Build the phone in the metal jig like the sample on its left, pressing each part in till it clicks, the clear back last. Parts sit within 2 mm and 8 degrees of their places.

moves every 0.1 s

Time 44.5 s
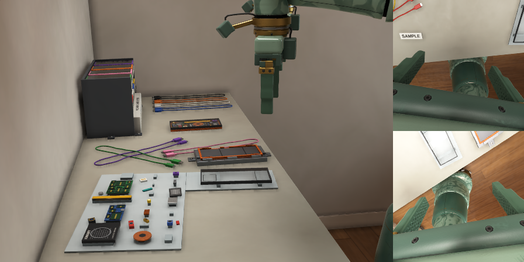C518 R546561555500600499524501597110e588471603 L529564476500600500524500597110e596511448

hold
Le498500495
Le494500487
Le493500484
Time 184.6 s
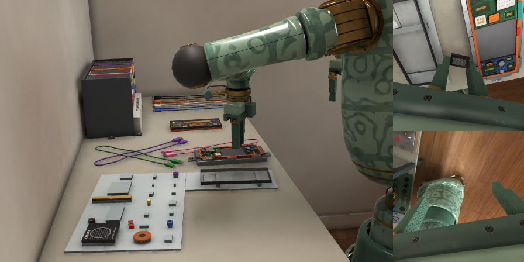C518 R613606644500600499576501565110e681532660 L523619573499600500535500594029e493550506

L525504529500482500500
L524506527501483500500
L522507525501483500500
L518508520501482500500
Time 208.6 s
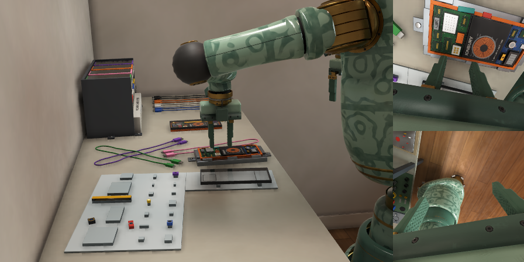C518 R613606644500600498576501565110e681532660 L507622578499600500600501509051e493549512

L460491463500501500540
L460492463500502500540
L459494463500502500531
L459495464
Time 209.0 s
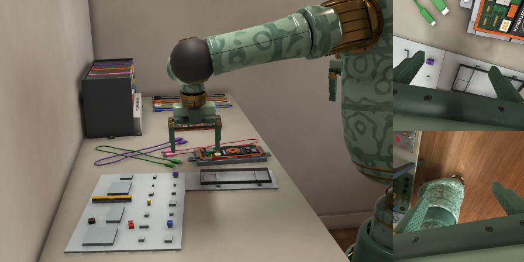C518 R613606644500600498576501565110e681532660 L489619562500600501600500506110e493545493

L459496464500501500500
L459497463
L459499463499501501500
L459500463499502501500
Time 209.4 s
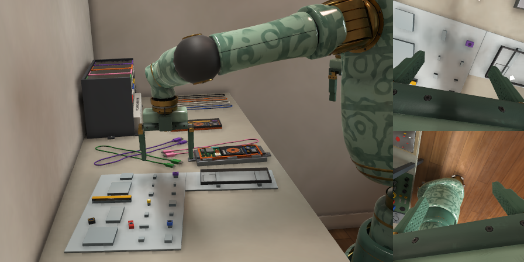C518 R613606644500600498576501565110e681532660 L473618548500600500600500505110e495542482

L458501463
L459502463500501500500
L460504464500502501500
L460506465500502501500
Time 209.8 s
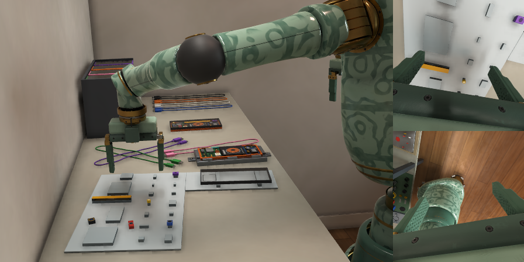C518 R613606644500600498576501565110e681532660 L453619530500600500600500502110e497541477

L464509468
L470512474500501501500e498503507
L480514482500502501500
L489513491
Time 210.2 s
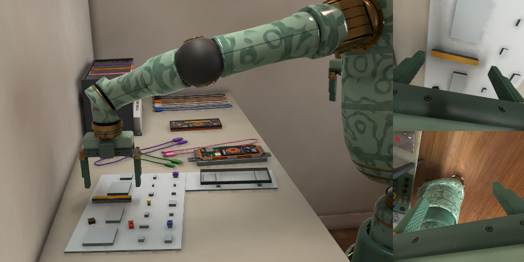C518 R613606644500600498576501565110e681531660 L441625520500600500600500500110e496543479

L496509496
hold
hold
hold
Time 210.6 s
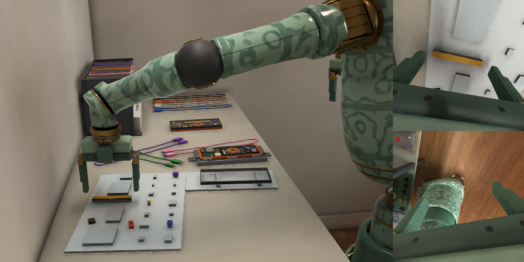C518 R613606644500600498576501565110e681531660 L441626519499600500600501500110e496544480

L500505500500500500494
L500511500
L500511500
L500507500
